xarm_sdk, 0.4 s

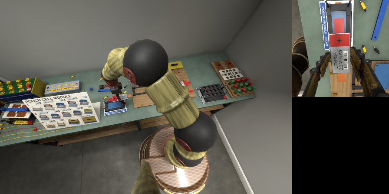R 455 357 159, 0 -1 -100, 99 13 0, 54. Camera 39 190 942, 45 -5 -89, -9 -100 0
arm.set_servo_cartesian([454.9, 356.5, 159.4, 179.9, 0.5, 97.4])
arm.set_gripper_position(350)

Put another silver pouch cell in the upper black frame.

arm.set_servo_cartesian([444.3, 426.1, 138.7, 179.8, 0.1, 96.9])
arm.set_gripper_position(319)
